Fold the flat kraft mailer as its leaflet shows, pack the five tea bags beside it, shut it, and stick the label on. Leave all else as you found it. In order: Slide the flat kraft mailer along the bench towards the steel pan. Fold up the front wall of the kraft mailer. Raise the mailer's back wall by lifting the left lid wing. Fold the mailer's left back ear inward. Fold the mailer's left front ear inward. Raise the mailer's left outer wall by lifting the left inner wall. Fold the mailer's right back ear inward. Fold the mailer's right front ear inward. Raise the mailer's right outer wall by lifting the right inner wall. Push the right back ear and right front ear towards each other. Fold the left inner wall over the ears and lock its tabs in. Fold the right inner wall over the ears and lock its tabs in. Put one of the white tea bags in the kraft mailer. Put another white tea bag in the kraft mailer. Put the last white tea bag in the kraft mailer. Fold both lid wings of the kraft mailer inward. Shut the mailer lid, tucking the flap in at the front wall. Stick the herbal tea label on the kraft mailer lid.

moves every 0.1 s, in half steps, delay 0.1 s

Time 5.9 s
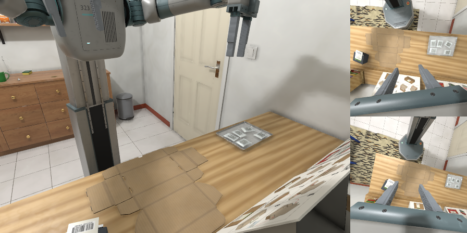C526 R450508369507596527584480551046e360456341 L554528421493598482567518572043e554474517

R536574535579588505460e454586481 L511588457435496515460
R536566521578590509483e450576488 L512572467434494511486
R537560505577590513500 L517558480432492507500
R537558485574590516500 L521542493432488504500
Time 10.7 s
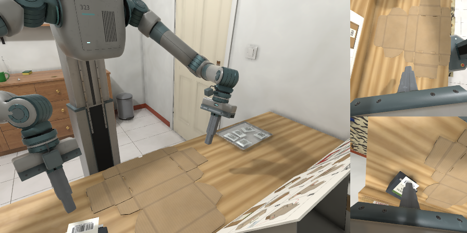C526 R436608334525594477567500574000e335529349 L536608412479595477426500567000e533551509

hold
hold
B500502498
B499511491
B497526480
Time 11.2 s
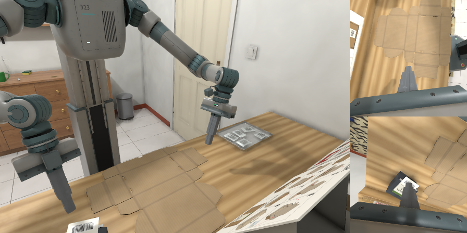C526 R435608334525594477568500574000e335529351 L536608412479595477426500568000e534551509

B495541468
R506500506 B495552460
B496559453
B495561452
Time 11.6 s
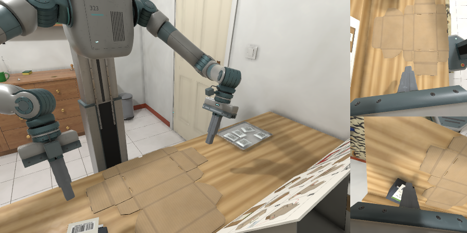C526 R429607348523594474575500566000e332530375 L538607414477595479434501575000e547551510

B494556456
B495547463
B497535472
B498521482
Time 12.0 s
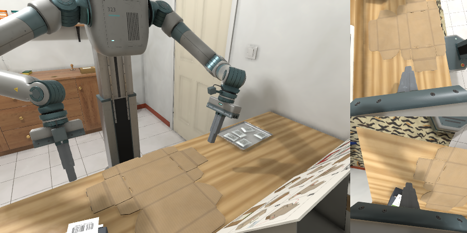C526 R424607362520594472582500557000e331530399 L539607415475595482443501582000e560551508

hold
hold
hold
hold
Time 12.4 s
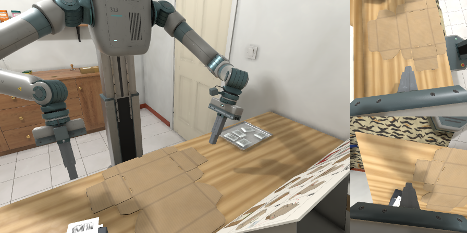C526 R424608362519594472583500556000e332531401 L540608413474595483444500583000e561551508

hold
hold
hold
hold
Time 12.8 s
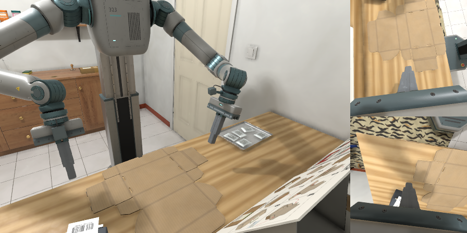C526 R424608363519594472583500556000e332530401 L540608414474595482444500583000e561551508

hold
hold
hold
hold
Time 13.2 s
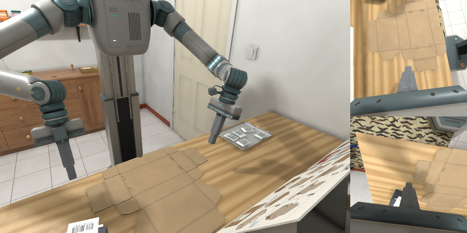C526 R424608362519594472583500556000e332530401 L540608414474595483444500583000e561551508

hold
R508538497 L500540500
R511576494 L496578499
R515606493 L493610499
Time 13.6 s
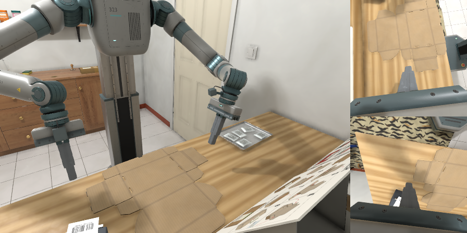C526 R424612362519594472583499556000e333533402 L539612414474595483444500583000e560552508

R514616491 L493618496
R515614493499500501500 L491618497
R514608491 L491610497
R514586491 L493590496
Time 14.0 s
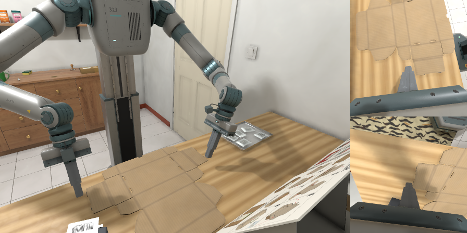C526 R426630361519594472583500556000e339542404 L537630414474595483444500583000e553559508

R514564491 L493566496
R517538497 L492540503
R523520508 L493522516e509510531
R539508532 L513510535e528504552
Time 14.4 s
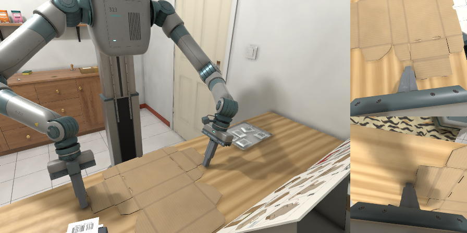C526 R428637360519594472583500556000e343546405 L536638414474595483444500583000e550561508

R556508554e516518504 L539506555
R572508573 L562506568
R578508581 L573506574
R582508585 L575506575
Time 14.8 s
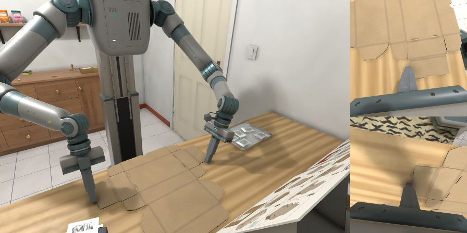C526 R436637369518594470583502555000e348550405 L542638424474595482444501583000e556561517

R578508581 L573506574
R566508567 L560506561
R555508556 L549506547
R537508536 L532506528
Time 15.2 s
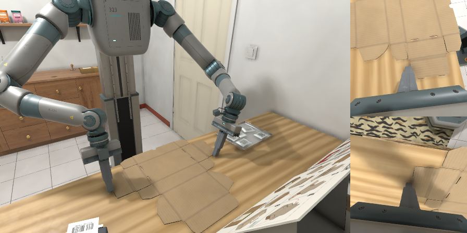C526 R446637379518594470583502555000e354556407 L552638434474595482444501583000e561560527

L517506514
hold
hold
hold
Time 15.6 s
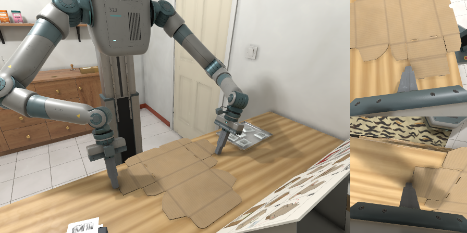C526 R448637381518594471583501555000e356557407 L554638436474595482444500583000e562560529

hold
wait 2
R507502507500500497540 L501500496501500501540
R507476527494500494540 L500470483501500501540
R509450554489498489540 L492440465500500500540
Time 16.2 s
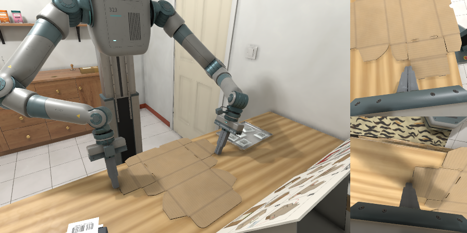C526 R449637382519594471583501555024e355557407 L554638436474595483444500583031e562560528

R515448593483498486540e466514529 L474438435500500500540
R526468628480498486540e484542548 L452460409
R537488654479500485521e507568568 L436486391
R543498662479500485500e521586585 L433498379
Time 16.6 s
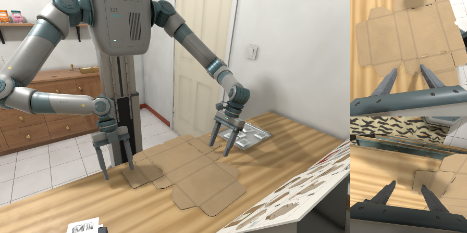C526 R451630398525589463583501556100e353562413 L549629426474595483444500583080e560558517

R546502665477500483500e528592597 L432502378
R548502666477500483500e537594608 L430508379500498500500
R548500669477500483500e543592617 L429526392
R548502666479500485500e548588625 L432550409
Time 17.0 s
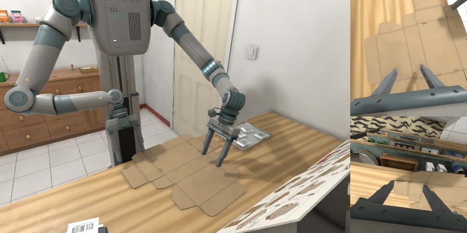C526 R459630424532581452583500556099e359577428 L538629408473595483444499583080e549556499

R549518653479500485500e548578625 L451562438
R551540631480500486500e545564617 L474558464
R551570574e538542582 L494540483
R551590516e529522542 L500524492
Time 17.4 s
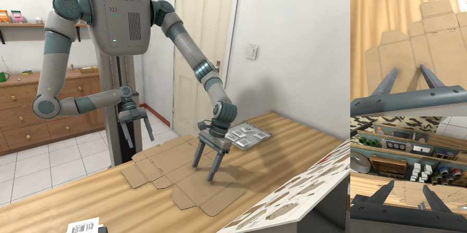C526 R466633447538572443583500556099e368587446 L530637398474595483444499583080e541556490

R548576465e524506504
R546544444e522498483
R533496451e514494477
R521456470e505494480
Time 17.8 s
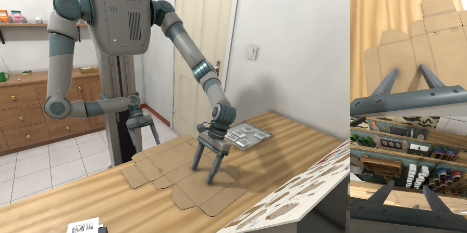C526 R473643444539571441583501556099e373588445 L530637398474595483444500583080e540556489

R518416476e507492479
R518390473e514490474 L500516500500500500500
R528378460e525486466
R536380446e538484458
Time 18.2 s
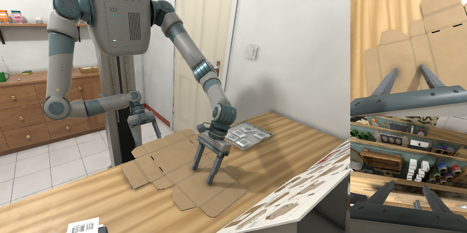C526 R476630441540571442582500557100e375586440 L530637398474595483444500583080e540556489

R547390429e547480451
R557400416e554476447
R564414406e556472445
R571426399e557466444
